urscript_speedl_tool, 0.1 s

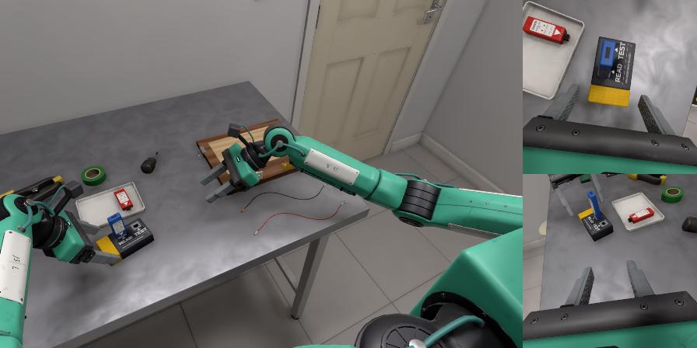R -93 612 559, -78 56 -28, -34 0 94, 50. L -315 658 423, 40 84 36, 67 0 -74, 89. Camera 707, 4 70 71, 100 -6 0

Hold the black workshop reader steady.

speedl(in_tool([0.000, 0.000, 0.000, 0.00, 0.00, 0.00]), a=5) # right
rq_move(139) # right
speedl(in_tool([-0.001, -0.002, 0.063, 0.00, 0.00, 0.00]), a=5) # left
rq_move(61) # left
